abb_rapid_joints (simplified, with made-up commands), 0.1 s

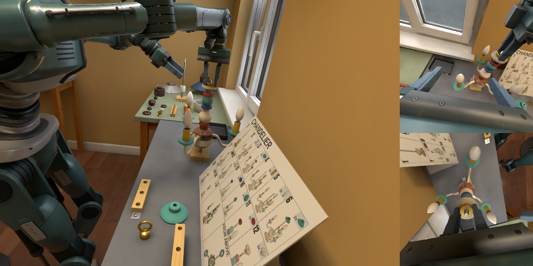R joints 102 -6 -95 41 -78 95 -23, 569 23 323, 0 -1 -100, -94 34 0, 28. L joints 75 58 -74 136 37 -73 -114, 482 156 327, 81 -20 -56, -25 -97 -1, 110. Torso joints 466. Base. Camera 307 -727 483, 29 86 -42, 96 -26 12
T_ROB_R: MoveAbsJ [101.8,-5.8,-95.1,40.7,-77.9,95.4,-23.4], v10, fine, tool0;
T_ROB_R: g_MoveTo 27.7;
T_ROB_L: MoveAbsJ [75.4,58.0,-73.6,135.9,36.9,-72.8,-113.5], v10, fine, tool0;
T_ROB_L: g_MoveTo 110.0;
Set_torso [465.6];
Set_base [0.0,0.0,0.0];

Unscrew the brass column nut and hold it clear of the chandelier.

T_ROB_R: MoveAbsJ [101.3,-5.9,-93.8,40.3,-79.0,95.7,-51.6], v60, fine, tool0;
T_ROB_R: g_MoveTo 0.2;
T_ROB_L: MoveAbsJ [75.4,58.0,-73.6,135.8,36.9,-72.7,-113.5], v10, fine, tool0;
Set_base [0.0,0.1,0.0];
